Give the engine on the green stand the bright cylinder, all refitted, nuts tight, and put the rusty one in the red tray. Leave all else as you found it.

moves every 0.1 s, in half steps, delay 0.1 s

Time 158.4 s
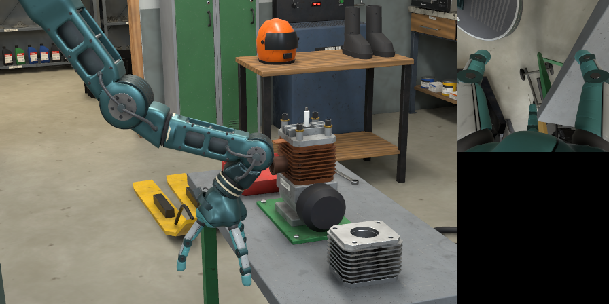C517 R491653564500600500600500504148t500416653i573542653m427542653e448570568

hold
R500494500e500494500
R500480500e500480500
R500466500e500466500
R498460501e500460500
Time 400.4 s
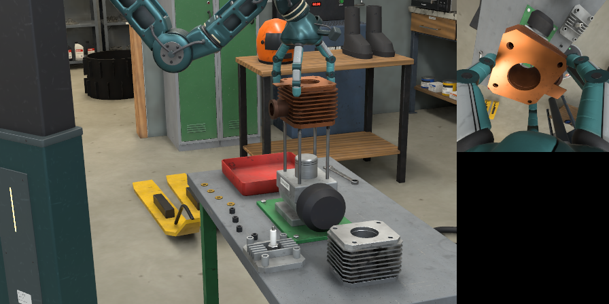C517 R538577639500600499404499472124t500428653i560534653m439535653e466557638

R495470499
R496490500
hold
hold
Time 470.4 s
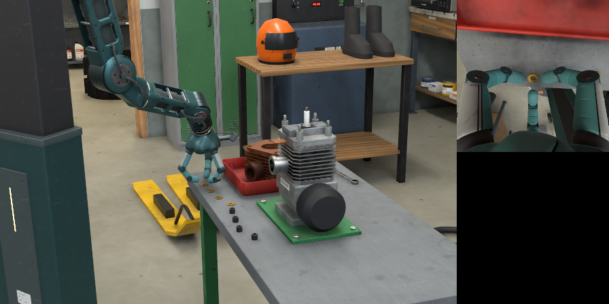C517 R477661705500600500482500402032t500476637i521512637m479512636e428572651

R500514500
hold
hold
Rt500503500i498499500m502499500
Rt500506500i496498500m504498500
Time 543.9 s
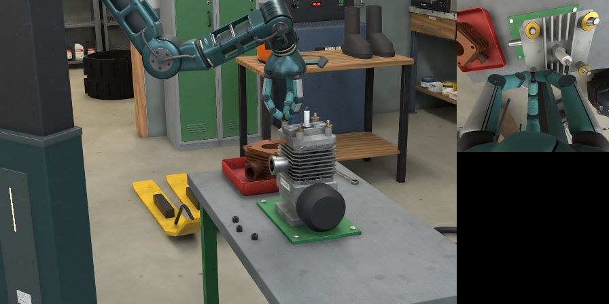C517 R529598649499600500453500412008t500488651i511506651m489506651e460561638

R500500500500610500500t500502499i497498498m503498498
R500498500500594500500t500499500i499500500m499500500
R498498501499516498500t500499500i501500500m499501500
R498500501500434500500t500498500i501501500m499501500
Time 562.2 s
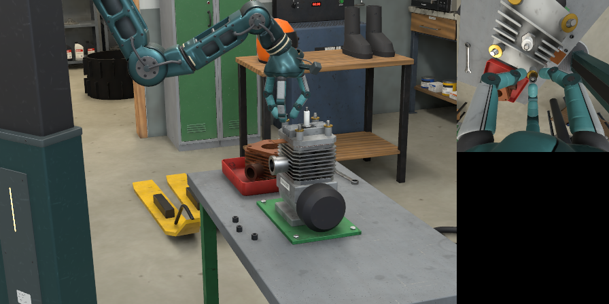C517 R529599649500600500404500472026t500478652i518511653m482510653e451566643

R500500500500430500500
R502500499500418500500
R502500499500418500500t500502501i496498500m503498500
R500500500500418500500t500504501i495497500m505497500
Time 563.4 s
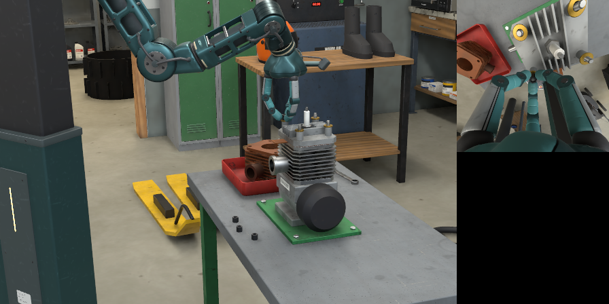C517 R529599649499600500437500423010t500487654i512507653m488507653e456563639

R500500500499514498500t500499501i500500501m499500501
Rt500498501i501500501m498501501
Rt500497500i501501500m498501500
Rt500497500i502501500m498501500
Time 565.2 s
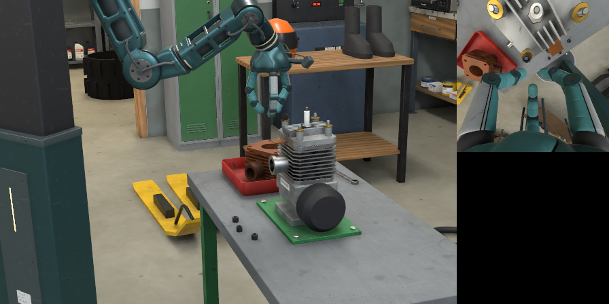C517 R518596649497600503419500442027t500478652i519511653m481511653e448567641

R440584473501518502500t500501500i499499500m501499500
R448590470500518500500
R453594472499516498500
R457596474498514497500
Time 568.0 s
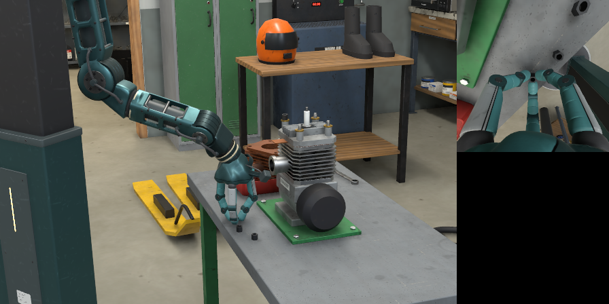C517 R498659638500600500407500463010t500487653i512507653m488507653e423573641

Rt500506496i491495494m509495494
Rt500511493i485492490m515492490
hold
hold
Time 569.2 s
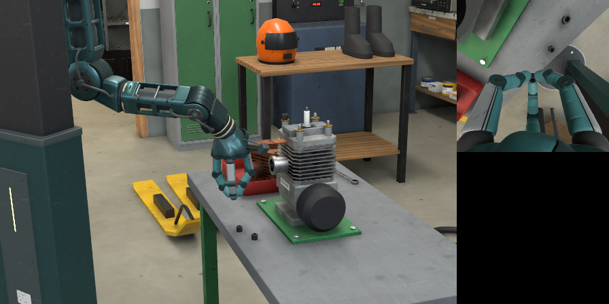C517 R498640637505600502412506452008t500487652i510506652m490506652e416573642

R533398501502464499500
R544402504500464500500
R551406507500462500500
R554410510501462502500
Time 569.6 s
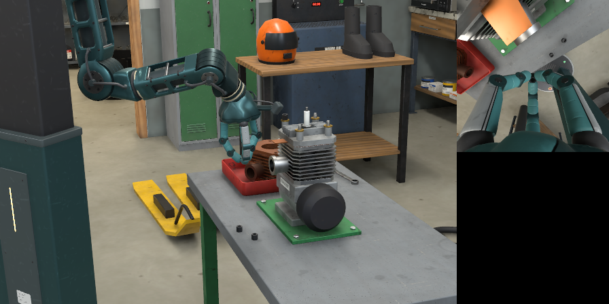C517 R505618638507600504428507431008t500488652i510506652m490506652e423573640

R554414510499462503500
R558420512498462504500
R560428516498464504500
R565438520497464502500
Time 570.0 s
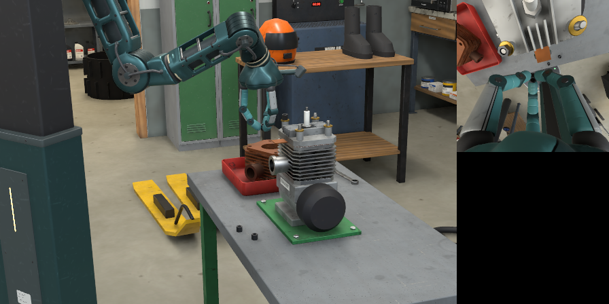C517 R517600640504600504451505413008t500488652i510506652m490506652e444568636

R569450522498462501500
R571464526499462503500
R570478529497462502500
R570494529497464502500
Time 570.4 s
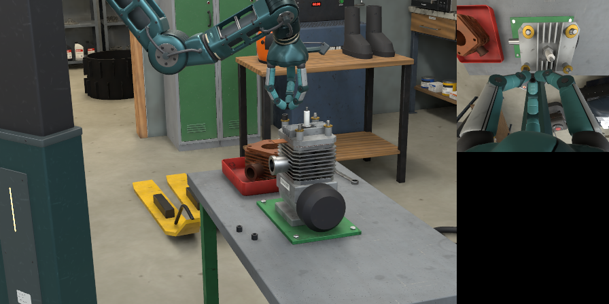C517 R533590645501600503478503403008t500488652i510506652m490506652e465558635

R567506528498464501500
R555512523497466499500
R540514516497472499500
R521508508499484498500
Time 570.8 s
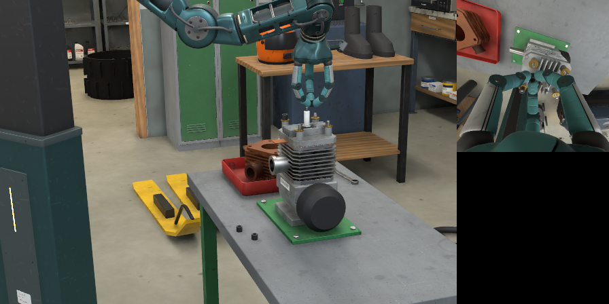C517 R546592651500600500504500400008t500488652i510506652m490506652e480544637

hold
hold
hold
R499512498
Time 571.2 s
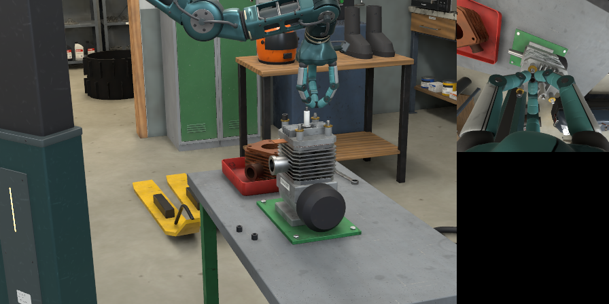C517 R548592651500600500509500400008t500488652i510506652m490506652e484540638

R499520498
R498520501
R498514501
R498514501
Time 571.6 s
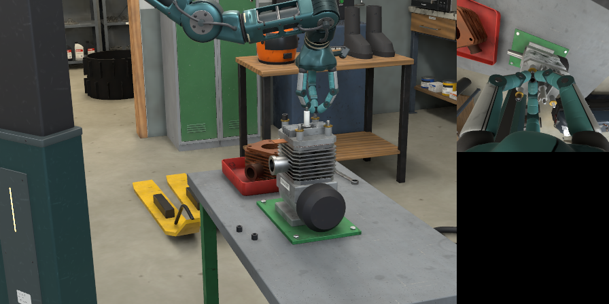C517 R548596651500600500509500400008t500488652i510506652m490506652e483541638

R500512500
hold
hold
R499504498498546501500
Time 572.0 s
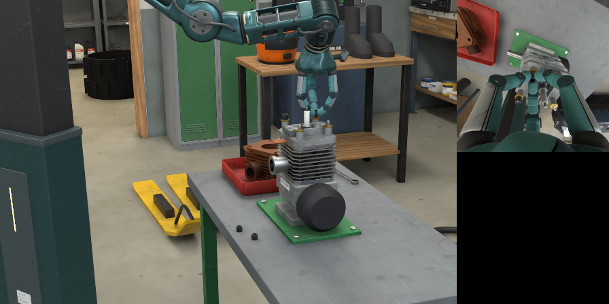C517 R548597651500600500509500400008t500487652i510506652m490506652e483541638

R499504498498592501500
R499502498500608500500
R499502498500610500500t500508496i490494494m510494494
R499502498500610500500t500503499i496498498m504498498
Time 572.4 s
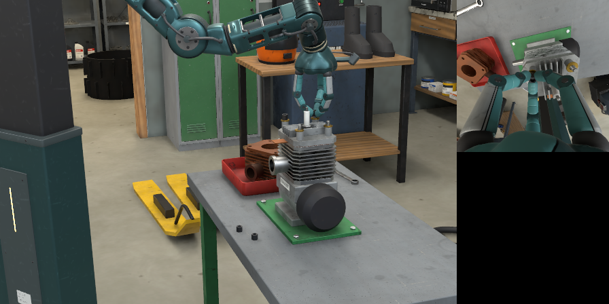C517 R547597651499600500447499415008t500487652i510506652m490506652e475550639

R500502500501596497500t500499500i501500500m499500500
R500502500501520497500t500499500
R500502500500436500500t500498500i501501500m499501500
R501502497498398501500t500498500i502501500m498501500
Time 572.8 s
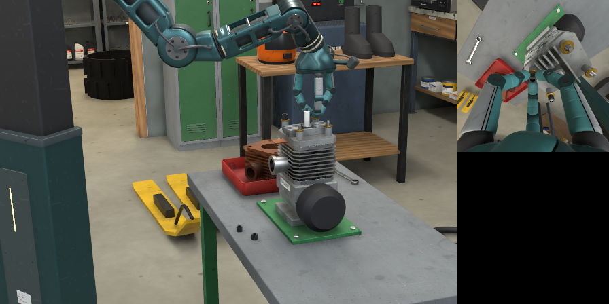C517 R547598651500600500421500439012t500485652i512507652m488507652e469555642

R502502499500392500500t500502499i498499499m502499499
R500500500502392499500t500507497i492495496m508495496
R500498500502400499500t500512495i486492493m514492493
R501496502502438499500t500512494i485491491m514492492
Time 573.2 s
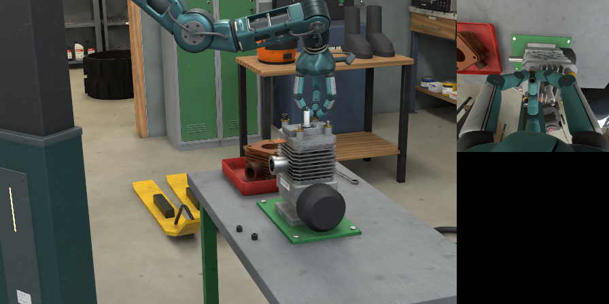C517 R547598651500600500490500401010t500485652i511506652m490506651e478546638

R501496502500486500500t500511495m512493493
R500498500500542500500
R500498500500586500500
R498498501500606500500i487492492
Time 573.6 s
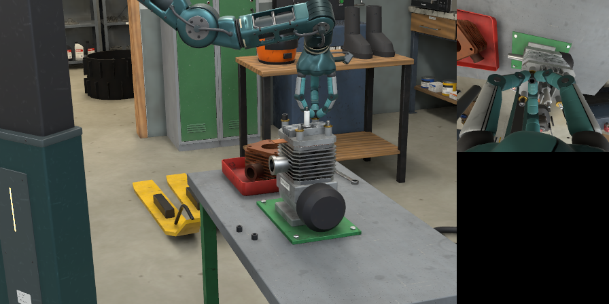C517 R547598651500600500485500401008t500486652i510506651m490506651e481544638

R498498501499610498500t500508496i490494494m510495494
R500498500499608498500t500503499i496498498m503498498
R501498502500592500500t500499500i501500500m499500500
R500498500500518500500t500499500
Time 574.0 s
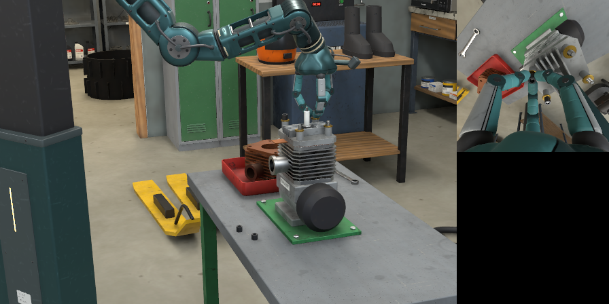C517 R547598651500600500418500442010t500486652i511506652m489506652e469554641

R500498500500436500500t500498500i501501500m499501500
R502500499500398500500t500498500i501501500m498501500
R502502499500392500500t500503500
R500500500501392502500t500504500
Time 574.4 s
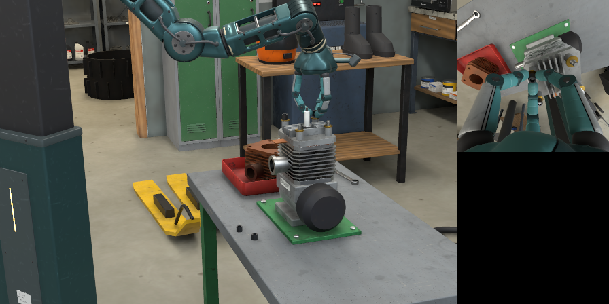C517 R547598651500600499451499413014t500483652i513507652m487507652e473552640

R500498500503400501500t500501500
R500498500502436499500t500504497i494496497m506497497
R500500500500484500500t500508495i488493494m511494494
R499500498498542501500t500508496i488493494m511493494
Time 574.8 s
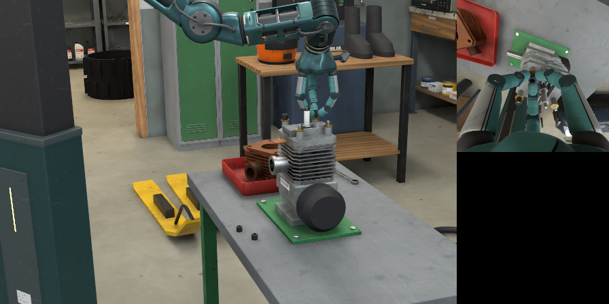C517 R548598651500600500508500400010t500486651i511506651m488507651e483541638

R497500499500588500500i490494494
R497500499500606500500t500508496i490494494
R498500501500610500500t500506497i492495496m508495496
R498500501499610498500t500502499i497498499m503498499
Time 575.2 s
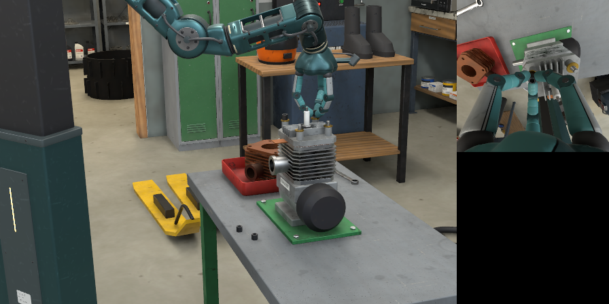C517 R547598651499600500447499415009t500486651i510506651m489506651e475550639

R498498501499594498500t500499500i501500500m499500500
R500500500499516498500t500499500m499501500
R500500500500436500500t500499500i501501500
R502500499500398500500t500499500m499501500
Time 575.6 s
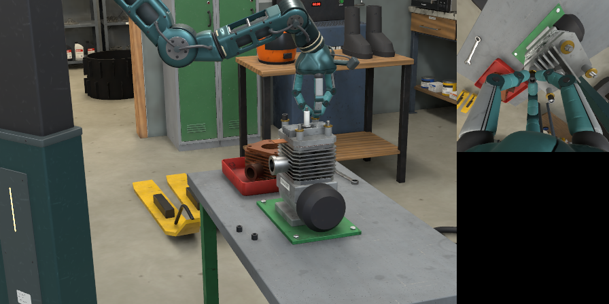C517 R547598651500600500421499439012t500485652i512507652m488507651e469555642

R502500499500392500500t500498501i501501501m500500501
R500500500500392500500m498501501
R500498500502400499500t500504498i495497497m504498498
R501498502503438501500t500510496i489493494m510494495
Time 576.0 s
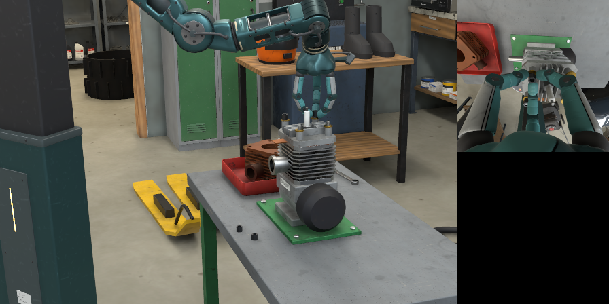C517 R547598651500600499490499401015t500483652i513507652m487508652e478546638

R501498502501486502500t500512494i485492491m514492492
R500500500500542500500t500507497i489494494m510495495
R500500500499586498500t500505498i492495495m507496496
R498498501499606498500m508496496
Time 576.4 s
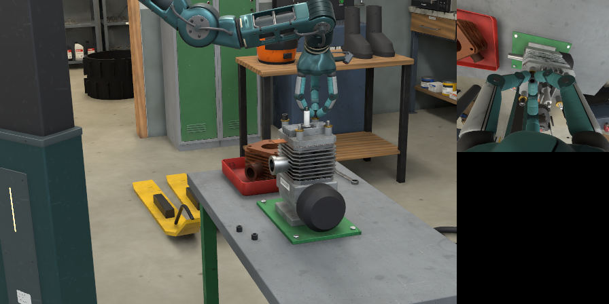C517 R548598651499600500485500401008t500486651i510506651m490506651e481543638

R498500501500610500500t500505498i493496497m506496497
R500500500500610500500t500502499i497498499m502499499
R500500500499594498500t500499500i500500499m499500500
R500500500499516498500i501500500m499501500
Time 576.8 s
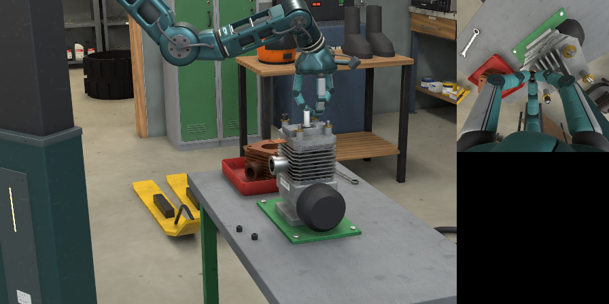C517 R547598651499600500418500443010t500486651i511506652m489506651e470554641

R500500500500434500500t500499500
R502500499500398500500
R502500499500392500500t500498501i499500501m500500502
R500500500501392502500t500501500i499499500m501500500
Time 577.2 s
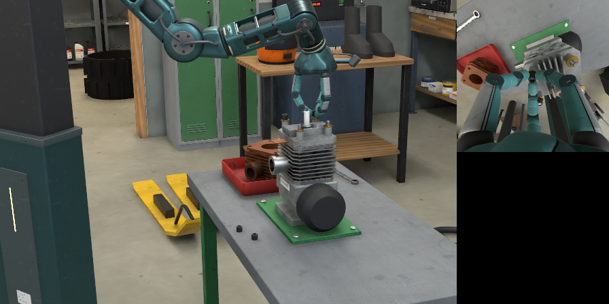C517 R547598651500600499451499413013t500484652i512507652m488507651e472552640

R501500502503400501500t500506497i493496496m507496496
R501498502502436499500t500510495i488493492m512493492
R498498501500484500500t500510496i487492492m512493493
R500498500500542500500t500506497i490494494m509495495
